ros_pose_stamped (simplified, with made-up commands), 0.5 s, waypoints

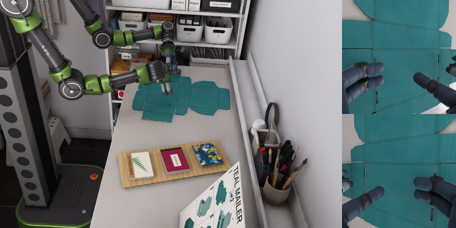R 600 65 70, 29 39 -88, 4 -92 -39, 44, tips 0 -31 130, 12 30 130, -12 30 131. L 611 195 69, 22 -43 -88, -19 -90 39, 44, tips 0 31 129, 12 -30 131, -12 -30 131. Base. Camera 608 -1318 923, 0 81 -59, 100 3 5
right_pose: {position: {x: 0.6001, y: 0.0652, z: 0.0701}, orientation: {x: -0.968, y: 0.011, z: -0.146, w: 0.202}}
right_gripper: {position: 0.0438}
right_thumb: {thumb_x: 0.0000, thumb_y: -0.0311, thumb_z: 0.1296}
right_index: {index_x: 0.0115, index_y: 0.0299, index_z: 0.1304}
right_middle: {middle_x: -0.0115, middle_y: 0.0297, middle_z: 0.1308}
left_pose: {position: {x: 0.6108, y: 0.1953, z: 0.0688}, orientation: {x: 0.966, y: -0.072, z: 0.127, w: 0.213}}
left_gripper: {position: 0.0439}
left_thumb: {thumb_x: 0.0000, thumb_y: 0.0308, thumb_z: 0.1294}
left_index: {index_x: 0.0115, index_y: -0.0302, index_z: 0.1308}
left_middle: {middle_x: -0.0115, middle_y: -0.0302, middle_z: 0.1308}
base: {forward: 0.0000, left: 0.0000, turn_left: 0.000}

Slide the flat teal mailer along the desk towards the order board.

right_pose: {position: {x: 0.5953, y: 0.0569, z: 0.0167}, orientation: {x: -0.969, y: 0.011, z: -0.146, w: 0.201}}
right_gripper: {position: 0.0440}
right_thumb: {thumb_x: 0.0000, thumb_y: -0.0313, thumb_z: 0.1297}
right_index: {index_x: 0.0115, index_y: 0.0304, index_z: 0.1308}
right_middle: {middle_x: -0.0115, middle_y: 0.0297, middle_z: 0.1307}
left_pose: {position: {x: 0.6060, y: 0.1861, z: 0.0165}, orientation: {x: 0.967, y: -0.072, z: 0.126, w: 0.210}}
left_gripper: {position: 0.0437}
left_thumb: {thumb_x: 0.0000, thumb_y: 0.0314, thumb_z: 0.1295}
left_index: {index_x: 0.0115, index_y: -0.0304, index_z: 0.1305}
left_middle: {middle_x: -0.0115, middle_y: -0.0304, middle_z: 0.1305}
base: {forward: -0.0004, left: -0.0003, turn_left: -0.001}
